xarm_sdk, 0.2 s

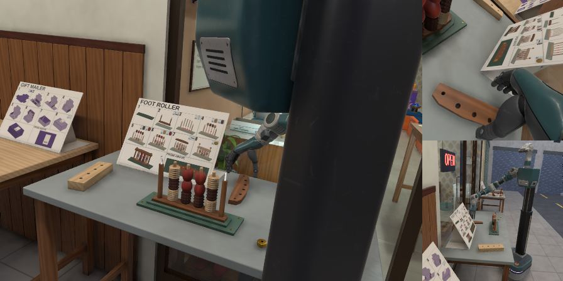R 579 -261 83, -2 -2 -100, 68 73 -3, 83, tips 15 -3 124, 21 95 125, 4 95 125, -13 96 122, -27 96 107. Base. Camera -362 271 504, 88 -38 -28, -36 -93 9
arm.set_servo_cartesian([579.3, -260.7, 83.2, -178.2, -0.2, 137.0])
arm.set_gripper_position(738)
arm.move_thumb(14.5, -2.9, 124.3)
arm.move_index(21.4, 95.5, 125.3)
arm.move_middle(3.7, 95.5, 124.9)
arm.move_ring(-12.9, 96.3, 122.0)
arm.move_little(-27.3, 95.8, 106.7)
base.move(0.0, 0.0, 0.0)

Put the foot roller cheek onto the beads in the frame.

arm.set_servo_cartesian([589.8, -272.7, 65.2, -177.9, 0.0, 142.4])
arm.move_thumb(14.6, -2.8, 124.3)
arm.move_index(21.4, 95.7, 125.3)
arm.move_middle(3.7, 95.7, 124.9)
arm.move_ring(-12.9, 96.5, 122.0)
arm.move_little(-27.4, 96.7, 106.5)
base.move(0.1, 0.1, 0.0)
